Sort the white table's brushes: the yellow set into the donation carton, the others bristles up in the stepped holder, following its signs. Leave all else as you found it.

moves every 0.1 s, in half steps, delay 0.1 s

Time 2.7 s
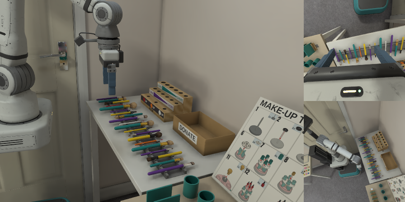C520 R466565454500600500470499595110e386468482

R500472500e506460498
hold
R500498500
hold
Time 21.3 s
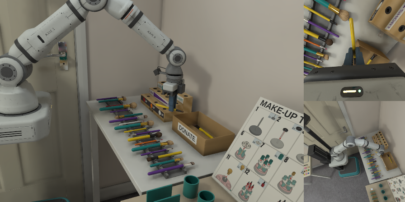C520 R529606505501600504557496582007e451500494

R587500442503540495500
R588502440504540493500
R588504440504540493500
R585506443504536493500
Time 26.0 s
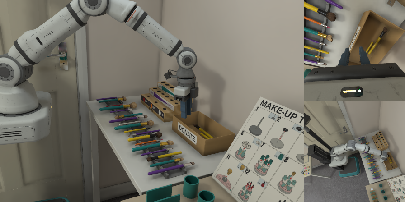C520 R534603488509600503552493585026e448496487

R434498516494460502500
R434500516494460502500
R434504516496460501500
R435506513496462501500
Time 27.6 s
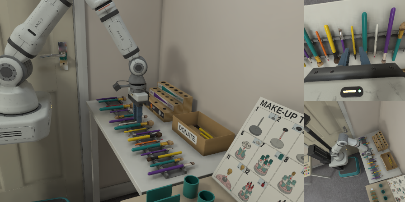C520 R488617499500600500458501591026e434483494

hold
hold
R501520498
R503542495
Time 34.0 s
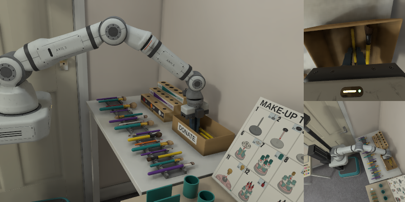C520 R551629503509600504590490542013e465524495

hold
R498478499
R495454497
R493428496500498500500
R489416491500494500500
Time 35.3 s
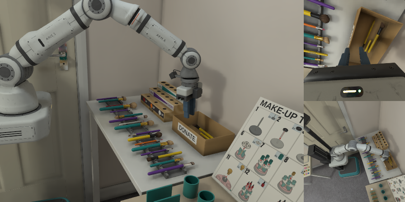C520 R539603487508600502561493579026e452501487

R472494454494460502500
R472496454494462502500
R471498452496462501500
R471500452496460501500
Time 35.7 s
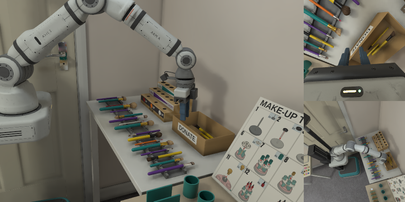C520 R533602478507600501537496593026e449497483

R471502452496460501500
R472504454496460501500
R472508454496462501500
R472510454496462501500
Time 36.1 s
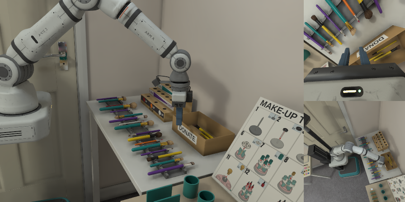C520 R527603468506600501510499600026e446495478

R470512455496460501500
R469514453496460501500
R471520452497460503500
R473526454497462503500
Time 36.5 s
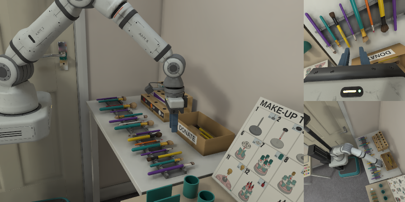C520 R521606458505600500481501598026e444494473

R473534458497464505500
R474538464497468505500
R484542474500478506500
R491540484500488506500
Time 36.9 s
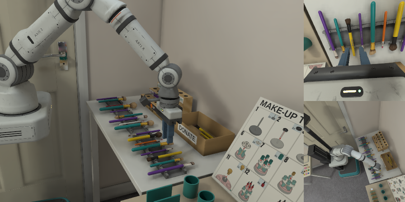C520 R516614451502600500460501592026e446496469

R496526495
R498508499500498500500
hold
hold
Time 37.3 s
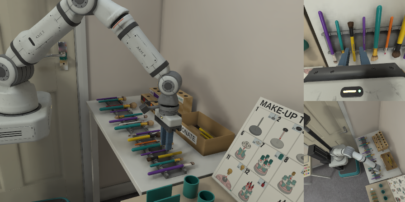C520 R515617450500600500458500591026e448498468

R501520498
R503540495
R503550495
R501542498
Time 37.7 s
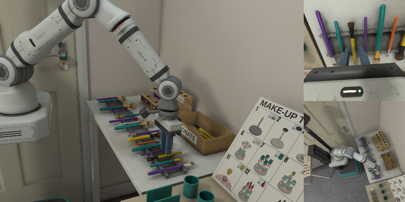C520 R516624449500600500458500591026e450502467

R500526500
hold
R500500500
R498498501500500500474
hold
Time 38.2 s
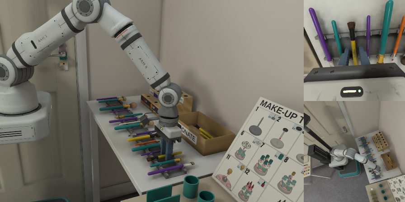C520 R516627449500600500458500591026e452504467

R500500500
hold
hold
hold
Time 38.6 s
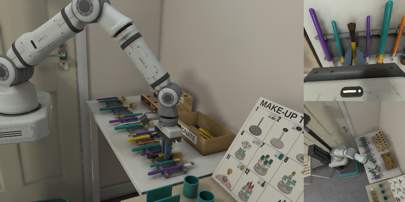C520 R516627449500600500458500591009e452504467

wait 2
R500480500
R501456502
R509436508500510500500
R519432515500522500500
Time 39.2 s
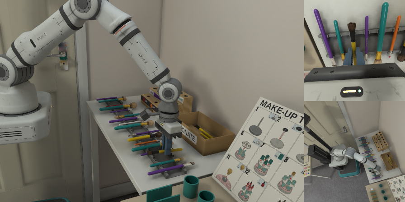C520 R516620450500600500460500592009e449500468

R530444522500532500500
R533458527500538500500
R534470529502540499500
R536476529502540499500
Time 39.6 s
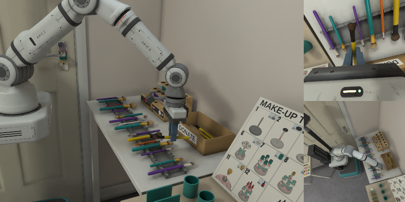C520 R523610455500600500484500599009e449499471

R536482529502540499500
R536486529500540500500
R533490527499540498500
R534490529501540498500
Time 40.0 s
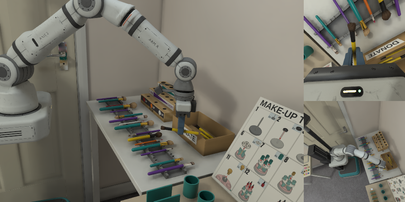C520 R530607461500600500513500599009e451501474

R534492529501540498500
R535494527502540499500
R533494527502540499500
R533496527501540498500
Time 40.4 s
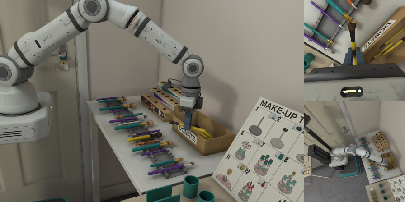C520 R537606467501600501541499591009e455505477

R533496527501540498500
R534498529501540498500
R534500529502540499500
R535500527501540498500
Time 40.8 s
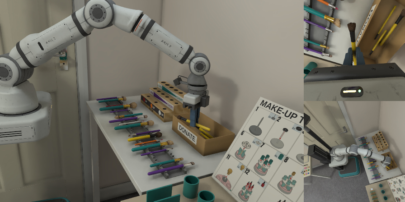C520 R544605473502600501565498576009e458510480

R533504527503540497500
R533504527503540497500
R530506524502536499500
R527508521502532499500
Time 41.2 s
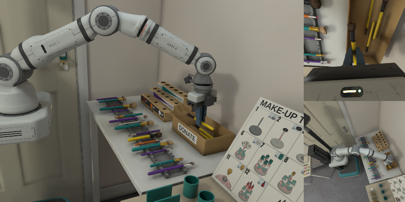C520 R551606478504600502583496555009e462517483

R520512519502526499500
R514512512502518499500
R508508506499510498500
hold
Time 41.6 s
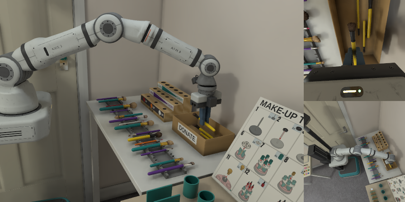C520 R555609481504600502590495543009e464521484

R500498500500500500500
hold
hold
R499516502
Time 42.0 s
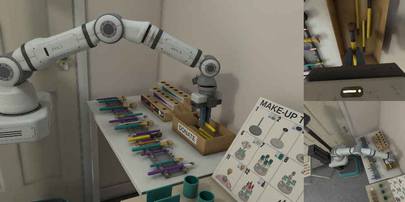C520 R555609481504600502590495543009e464521484

R499534502
R501554502
R502560501
R501562502
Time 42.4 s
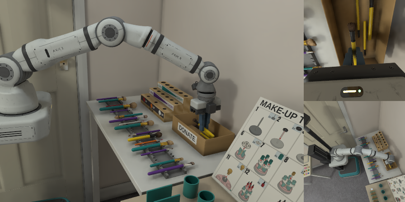C520 R555618481504600502590495543009e466526484

R502556501
R500544500
R500532500
R500516500
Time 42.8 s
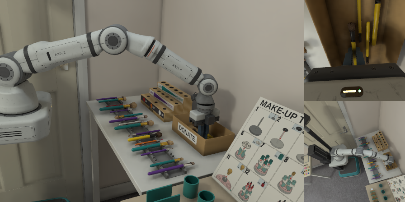C520 R555628481504600502590495543009e468531484

hold
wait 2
R500500500500500500510
R500500500500500500506
hold
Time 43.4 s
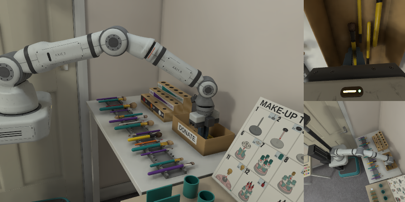C520 R555629481504600502590495543013e468532484

hold
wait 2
R498478501
R498454499
R496428499
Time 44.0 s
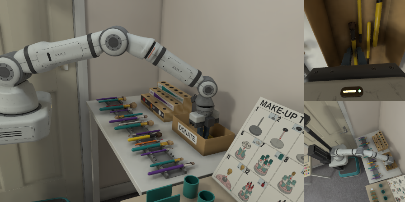C520 R555626482504600502590495543015e467529484

R491416497500496500500
R474418497498484501500
R458430498498470501511
R448450501498462501500
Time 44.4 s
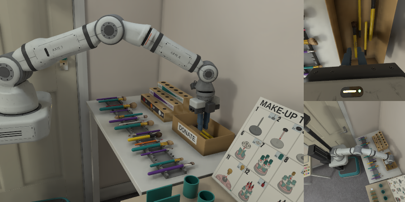C520 R551610481504600502587495549015e461516484

R448466499499460502500
R446480500499460502500
R448484499498460501500
R446488502498460501500
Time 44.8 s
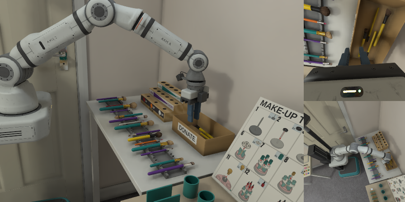C520 R541604481503600502570496572026e454504484

R448490501498460501500
R448494501498462499500
R448496499498462499500
R448498499498460501500
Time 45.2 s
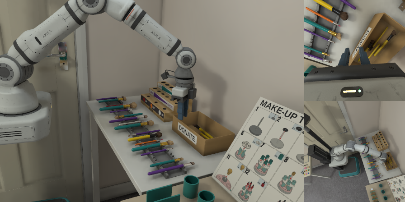C520 R530602481504600501547497588026e447495485

R450500501498460501500
R448502501498460499500
R448504501498462499500
R448506501498462501500
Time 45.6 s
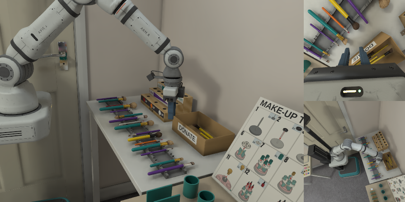C520 R519602482505600501520498598026e441489485

R448510501496460501500
R448512501496460499500
R448516501498460501500
R448520499499462502500
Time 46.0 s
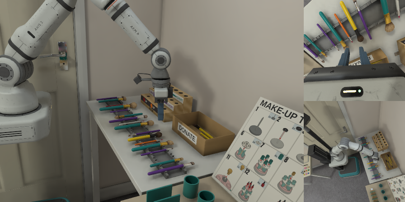C520 R509605482505600500492501600026e436484485

R449526499499462502500
R452532500499464502500
R458538500499468504500
R471542500500478506500
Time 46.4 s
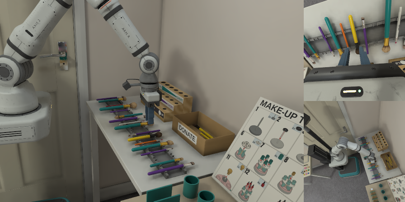C520 R498611482503600500466501594026e435483485

R484540501500488506500
R494526500
R498508501
hold
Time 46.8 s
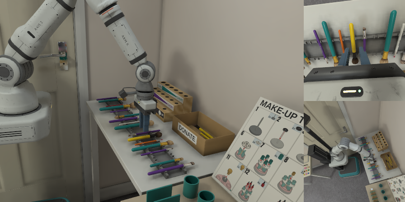C520 R496617482500600500458500591026e438486485

hold
R501522498
R501542498500498500500
R501550498
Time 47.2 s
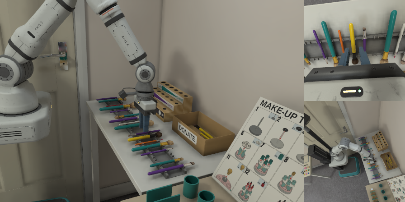C520 R495620482500600500458500591026e440488484

R502542499
R499524498
hold
hold
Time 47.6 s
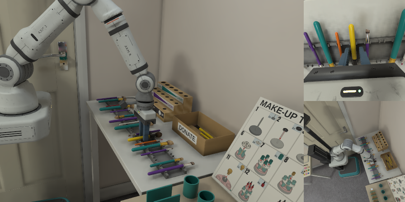C520 R496627481500600500458500591026e444492484

R500500500500500500474
R501500502
hold
hold
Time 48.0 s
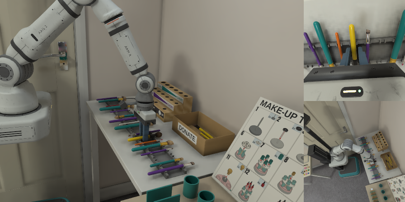C520 R496627481500600500458500591013e444492484

hold
hold
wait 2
R500478500
R502456499500502500500
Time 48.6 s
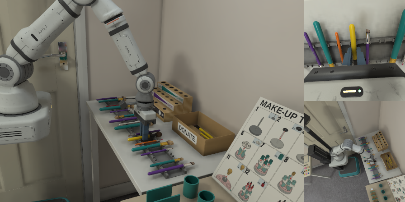C520 R496626481500600500458500591012e443491484

R513438500500512500500
R525436501500522500500
R540444500500532500500
R546458501501538502500
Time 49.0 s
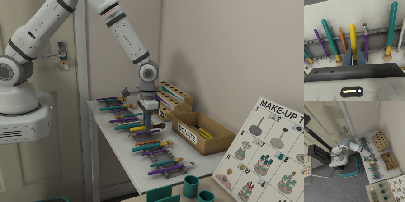C520 R500613482500600500470500596012e438486485

R549470502501540502500
R549478502500540500500
R548482500498540501500
R548486500498540501500
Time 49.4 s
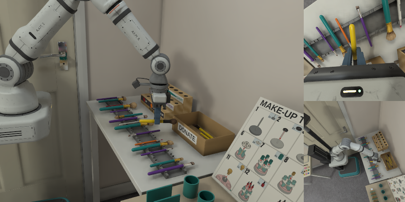C520 R510608482499600500499500600012e441489485

R549490502500540500500
R547490503500540500500
R548492500500540500500
R548494500500540500500
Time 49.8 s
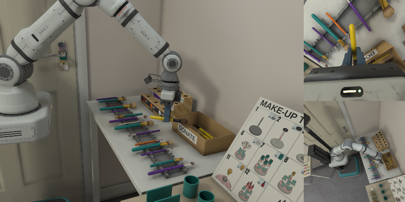C520 R520606482498600500527501596012e446494485

R548496500499540498500
R546496501499540498500
R547496503499540498500
R549498502500540500500
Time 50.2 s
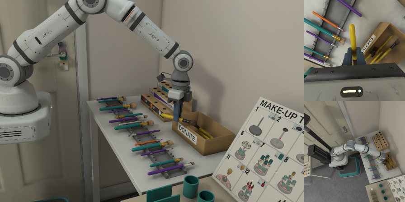C520 R530605482499600500554501584012e451500485

R549500502500540500500
R548502500499540498500
R548504500499540498500
R546504501499538498500
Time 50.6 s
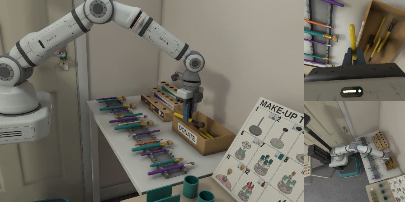C520 R540606482499600500575501566012e457508485

R542508502499536498500
R538508501499532498500
R530510501499526498500
R521512502499518498500
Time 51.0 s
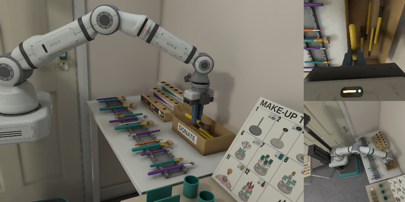C520 R548607482499600500589501547012e462516485

R511508501499510498500
hold
hold
hold
R500518500
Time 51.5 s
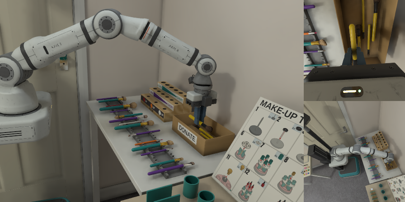C520 R549608483500600499591500542012e462518486

R498536501
R498554499
R498560499502502499500
R499562498
